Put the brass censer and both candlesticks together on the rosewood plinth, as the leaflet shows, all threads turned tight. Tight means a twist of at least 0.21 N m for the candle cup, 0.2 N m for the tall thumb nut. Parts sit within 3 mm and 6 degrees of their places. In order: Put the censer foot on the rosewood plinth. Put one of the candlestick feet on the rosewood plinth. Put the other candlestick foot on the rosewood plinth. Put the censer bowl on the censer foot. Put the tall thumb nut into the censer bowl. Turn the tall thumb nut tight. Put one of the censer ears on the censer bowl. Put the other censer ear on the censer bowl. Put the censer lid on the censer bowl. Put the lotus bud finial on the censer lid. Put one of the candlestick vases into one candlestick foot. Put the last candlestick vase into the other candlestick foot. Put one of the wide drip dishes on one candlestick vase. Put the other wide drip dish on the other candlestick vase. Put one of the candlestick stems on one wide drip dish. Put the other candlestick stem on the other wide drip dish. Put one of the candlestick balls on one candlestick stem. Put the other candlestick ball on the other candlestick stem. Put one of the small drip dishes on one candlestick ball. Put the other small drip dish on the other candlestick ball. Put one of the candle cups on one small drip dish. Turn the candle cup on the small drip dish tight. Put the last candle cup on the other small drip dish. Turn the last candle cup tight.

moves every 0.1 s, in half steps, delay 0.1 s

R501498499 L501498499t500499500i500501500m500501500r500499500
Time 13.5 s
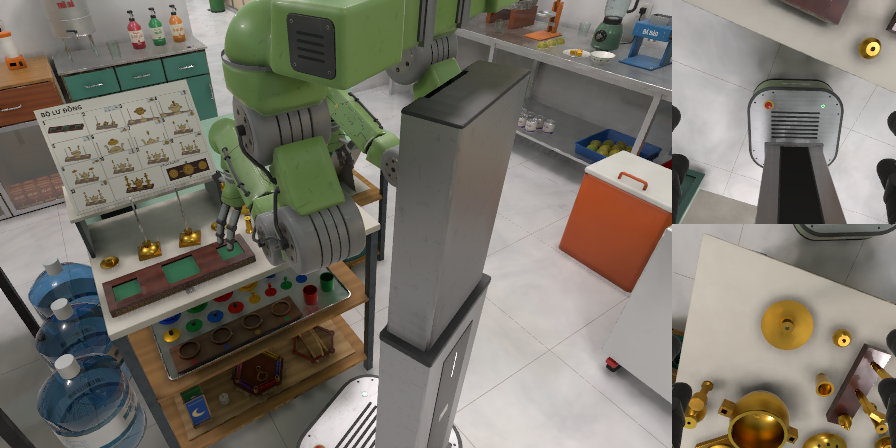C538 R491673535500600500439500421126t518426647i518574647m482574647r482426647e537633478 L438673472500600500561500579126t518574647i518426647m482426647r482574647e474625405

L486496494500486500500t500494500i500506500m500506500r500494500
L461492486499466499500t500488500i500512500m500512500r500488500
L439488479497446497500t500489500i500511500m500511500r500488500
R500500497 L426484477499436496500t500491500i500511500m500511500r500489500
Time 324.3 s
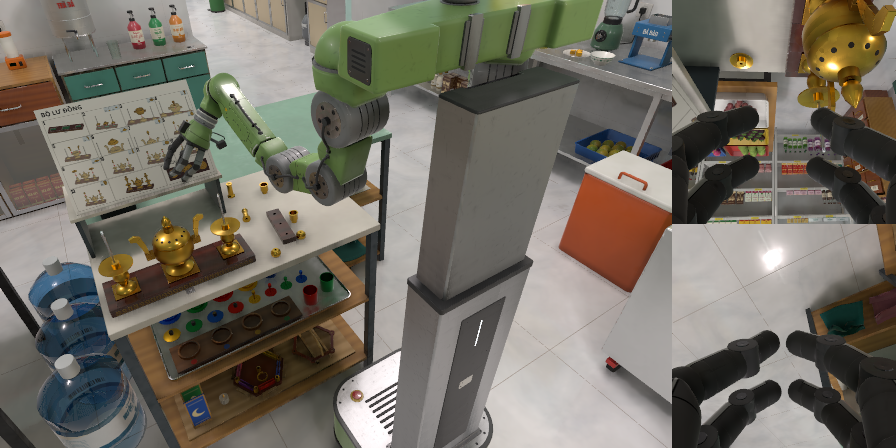C538 R601673599496597524401499488004t519490646i518510646m482510647r482490647e587651519 L383656512445573459556496417032t519524646i518476646m482475647r482524646e463641484

B502551499
B501541499
B500527499
B500512500
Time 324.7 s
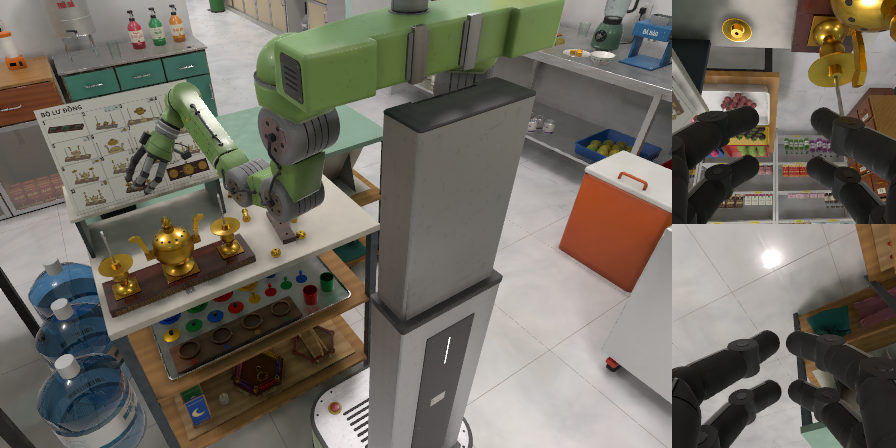C538 R580671587498597525401501489004t519490646i518510646m482510647r482490647e569651509 L362657501446574460556496417032t519524646i518476646m482475647r482524646e445641474

hold
hold
hold
hold
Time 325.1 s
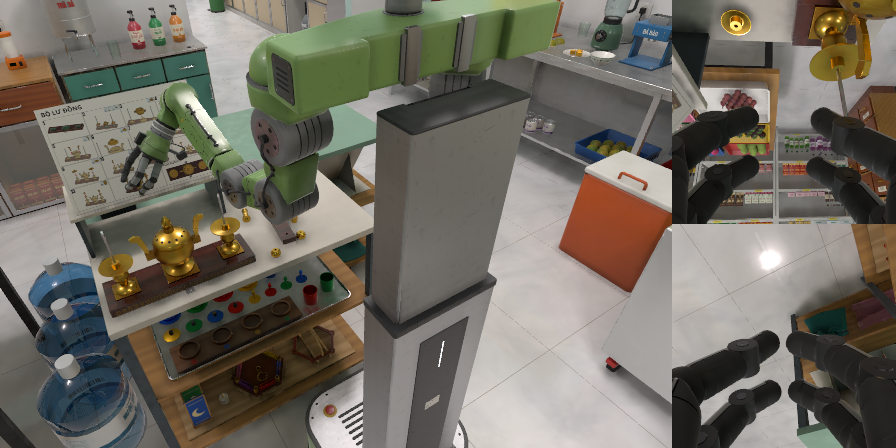C538 R580672587497597524401500489004t519490646i518510646m482510647r482490647e567651507 L361656500445573460556496417032t519524646i518476646m482475647r482524646e443641473

hold
hold
hold
hold
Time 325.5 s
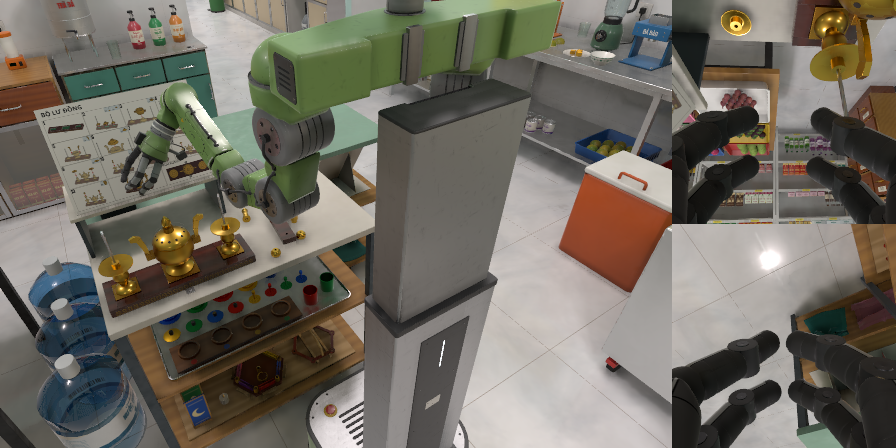C538 R579672586497597524401500489004t519490646i518510646m482510647r482490647e567651507 L361656500446574460556496417032t519524646i518476646m482475647r482524646e443641473

hold
R503504500 L503502500
R500514497e500514503 L500514497e499514501
R499528496e500532500 L499530496e499530501
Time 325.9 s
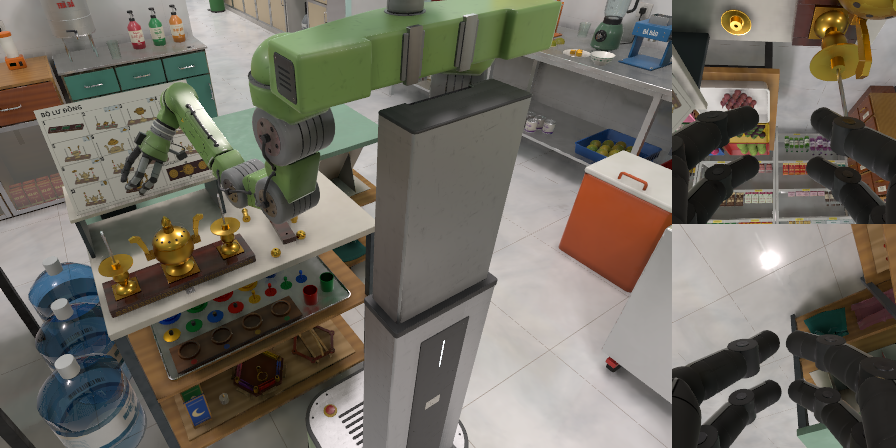C538 R579673587497597524401500489004t519490646i518510646m482510647r482490647e567652507 L361657500445573460556496417032t519524646i518476646m482475647r482524646e443642473

R499546496e500546500 L500546497e500544500
R500554500e500552500 L501554499e500550500
R500554500e500550500 L501552499e500550500
R501548499e500548500 L501548499e499548501
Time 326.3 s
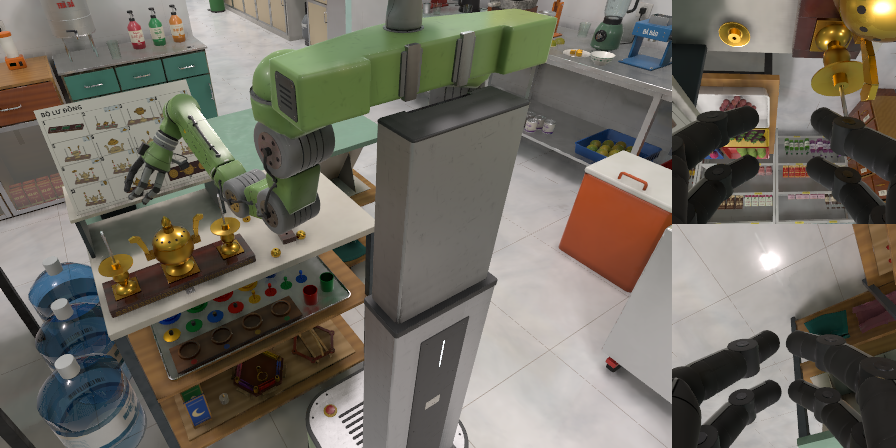C538 R579682586497597524401500489004t519490646i518510646m482510647r482490647e567662507 L361667500446574460556496417032t519524646i518476646m482475647r482524646e443652473

R503542497e500546503 L500542497e499544501
R500536497e501542504 L500536497e497542503
R500524497e501530504 L500524497e497532503
hold
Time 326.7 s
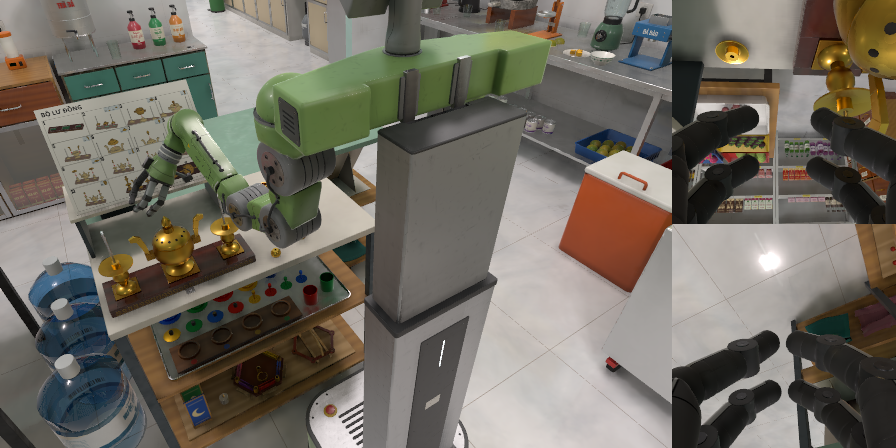C538 R579690586497597524401500489004t519490646i518510646m482510647r482490647e567669507 L361675500445574460556496417032t519524646i518476646m482475647r482524646e443659473

hold
hold
hold
hold
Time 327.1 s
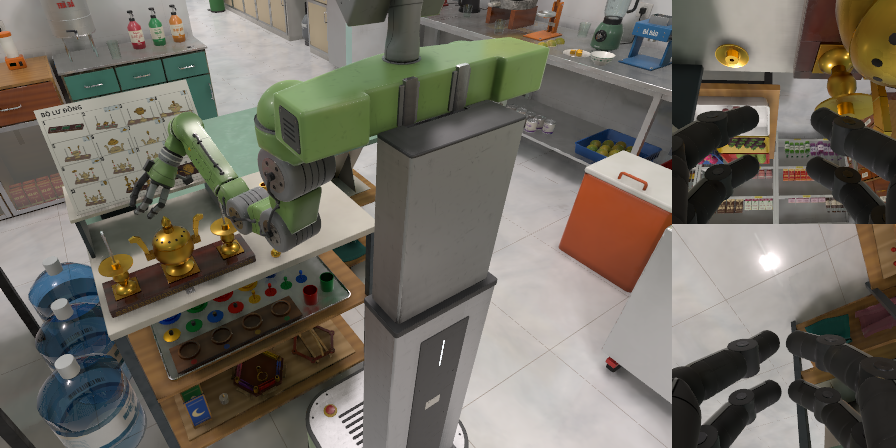C538 R579692586497597524401500489004t519490646i518510646m482510647r482490647e567671507 L361676500445573460556496417032t519524646i518476646m482475647r482524646e443661473

L520506517502514496500m500501500
L540516536505532493500
R501498499 L562526555506548489500
L573530564507558483500
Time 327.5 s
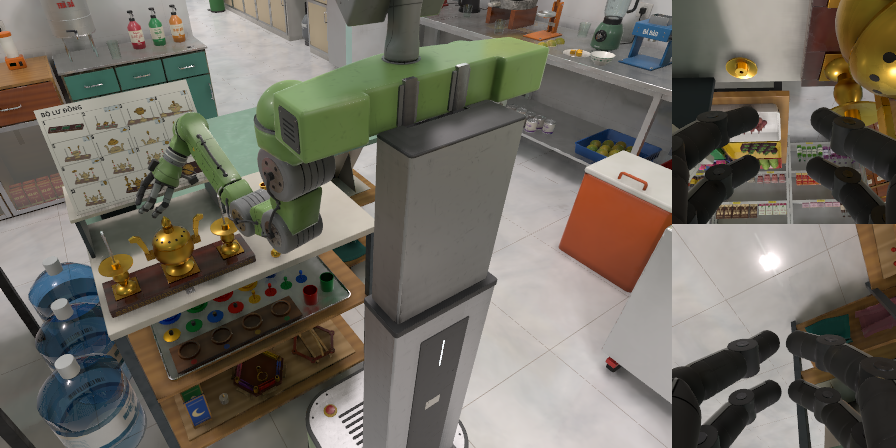C538 R579692586497597524401500489004t519490646i518510646m482510647r482490647e567671507 L364678504443575467547496412032t519524646i518476646m482476647r482524646e446663472

L577530568505564482500
L575532570504566480500
L574532568501566480500
L571532568500568479500
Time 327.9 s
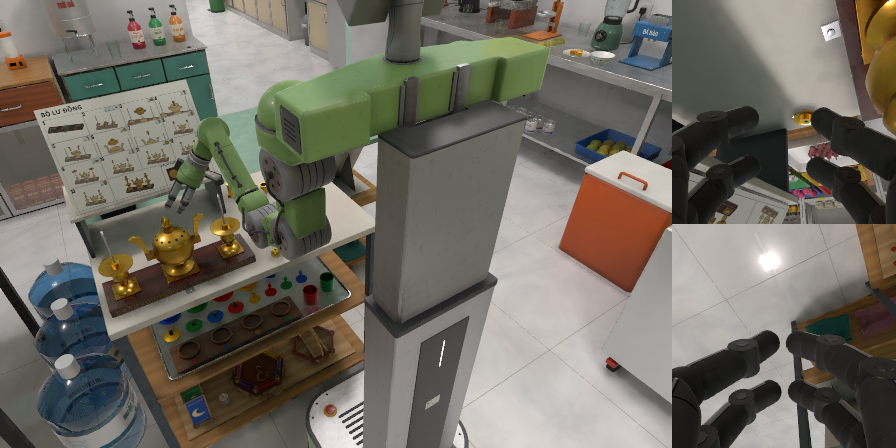C538 R579692586497597524401500489004t519490646i518510646m482510647r482490647e567671507 L379684519444583495505497400032t519524646i518476646m482476647r482524646e454669468

L572532569498568480500
L574532571495568480500
L572532572494568481500
L572532572491568481500
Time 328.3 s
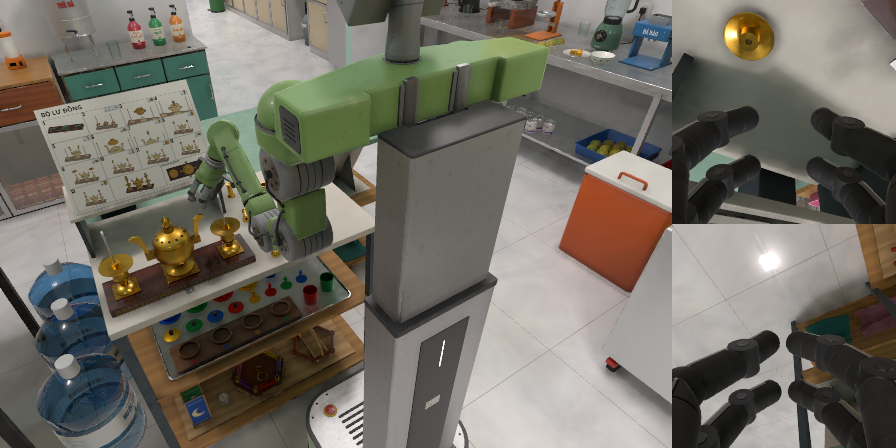C538 R579692586497597524401500489004t519490646i518510646m482510647r482490647e567671507 L394691535459590516458498409032t519524646i518476646m482476647r482524646e457671467

L574534574490566482500
L572536575490562485500
L559544566491554490500
L541548552492542494500
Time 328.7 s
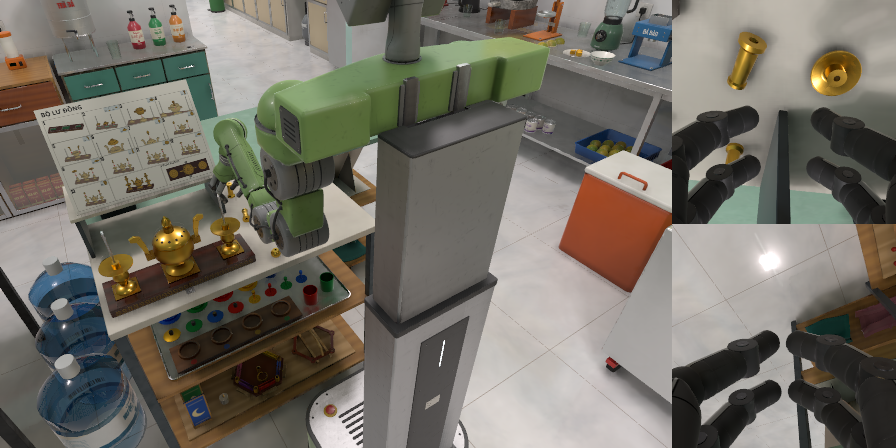C538 R579692586497597524401500489004t519490646i518510646m482510647r482490647e567671507 L410699551480595524422499438032t519524646i518476646m482476647r482524646e456668473

L518550532496524496500
L503544516497512497500
L496526504
hold
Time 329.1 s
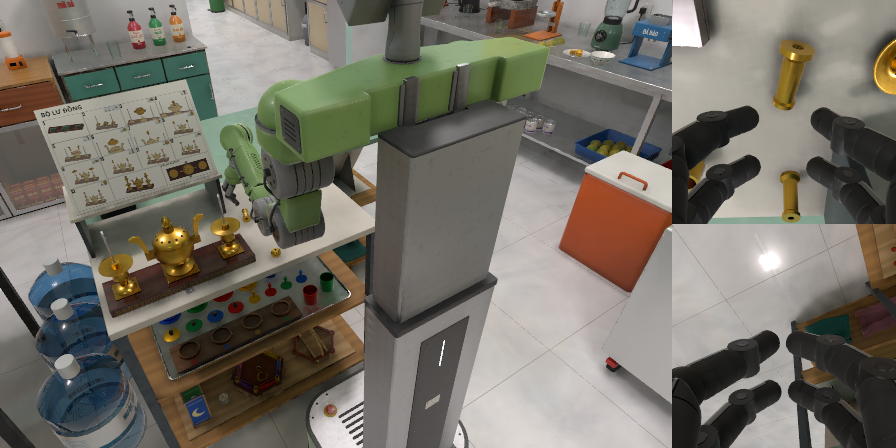C538 R579692587497597524401500489004t519490646i518510646m482510647r482490647e567671507 L415709559488597523411500455032t519524646i518476646m482476647r482524646e456668478

L499500496
hold
L499502499
L497510500
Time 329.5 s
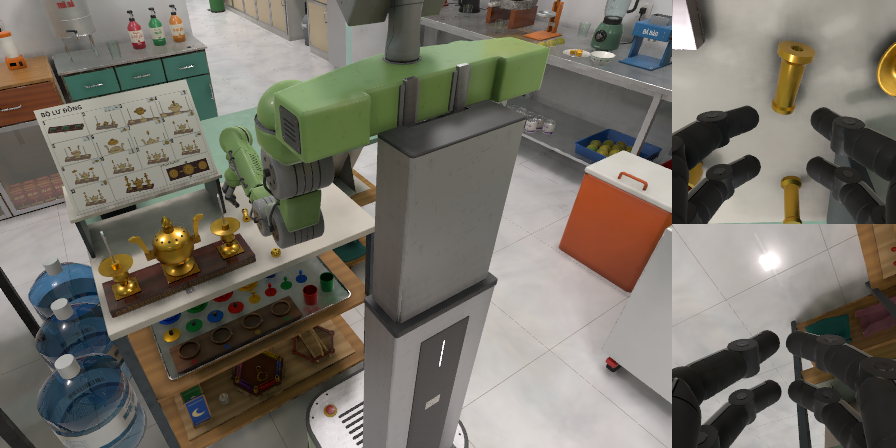C538 R579692586497597524401500489004t519490646i518510646m482510647r482490647e567671507 L415710560488597523410500456032t519524646i518476646m482476647r482524646e456668478

L496520501501498499500
L497524503
L497526503
L497524503501498501500
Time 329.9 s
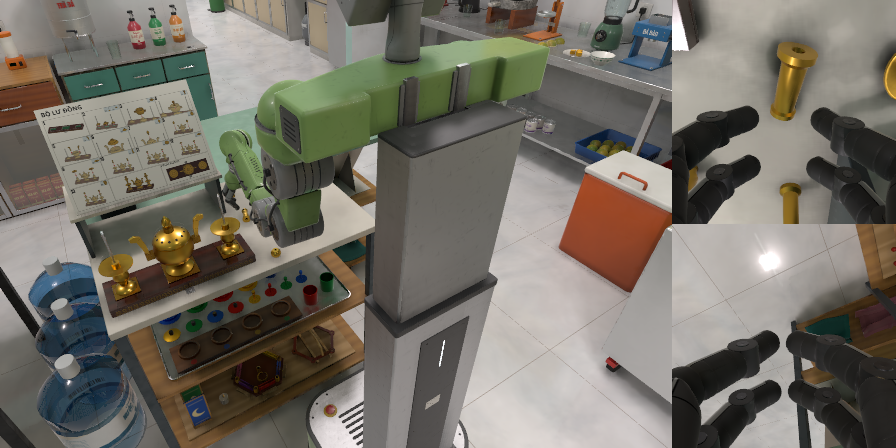C538 R579692586497597524401500489004t519490646i518510646m482510647r482490647e567671507 L414713560489597523411500455032t519524646i518476646m482476647r482524646e455669478

L497524503
L497522503
L499520501
L499514501
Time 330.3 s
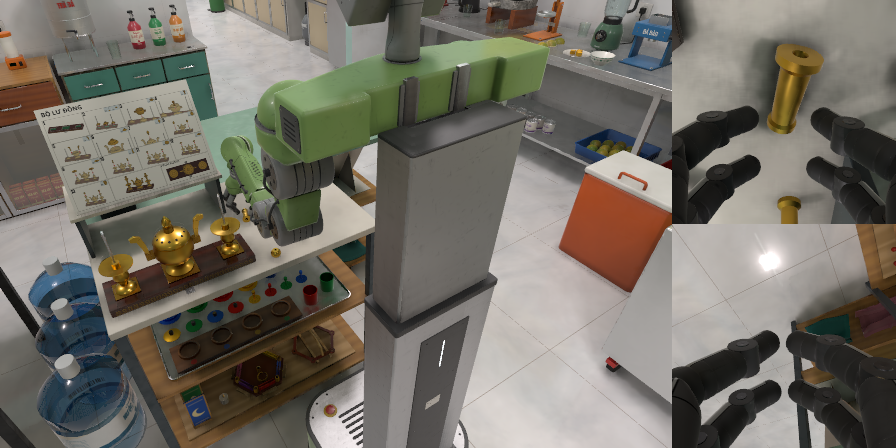C538 R579692586497597524401500489004t519490646i518510646m482510647r482490647e567671507 L414719561488597523411500454032t519524646i518476646m482476647r482524646e455670478

L499508501
hold
hold
L500500497
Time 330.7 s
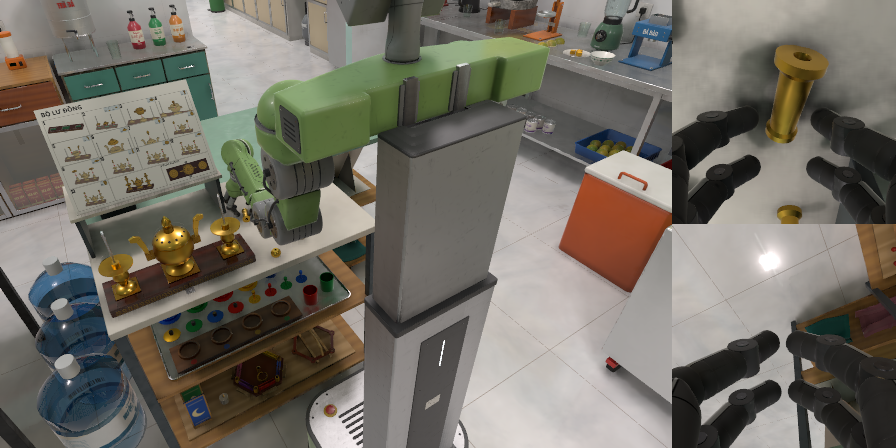C538 R579692586497597524401500489004t519490646i518510646m482510647r482490647e567671507 L413721562488597523411500454032t519524646i518476646m482476647r482524646e455670479

Lt500495500i500505500m500505500r500495500
Lt500490500i500511500m500510500r500489500
Lt500498500i500504499m500504499r500496499
Lt500497499i500506498m500506498r500495498
Lt500497499i500505498m500506498r500495498
